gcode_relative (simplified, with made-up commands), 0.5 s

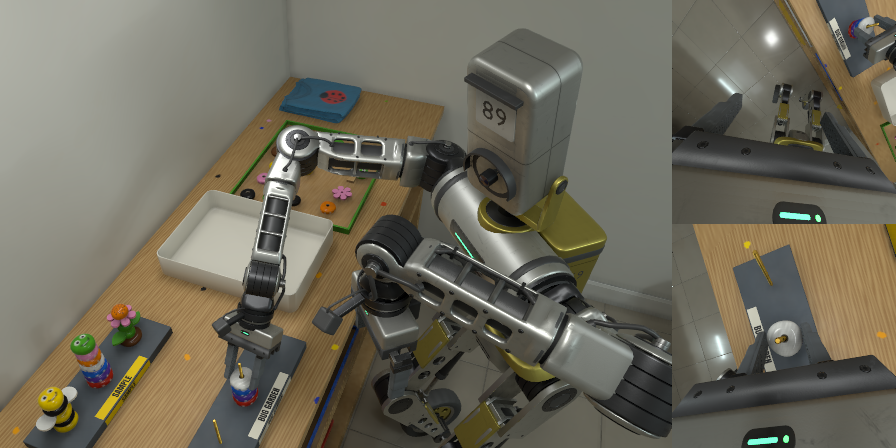R 538 -31 97, 35 35 -87, 70 -71 0, 46. L 358 186 400, 0 0 -100, 0 -100 0, 110. Base. Camera 563 589 1069, -24 -69 -69, -95 33 1

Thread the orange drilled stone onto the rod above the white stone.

T1 G91 G1 X0.0 Y0.1 Z11.5 A0.0 B0.0 C0.0 S61.4
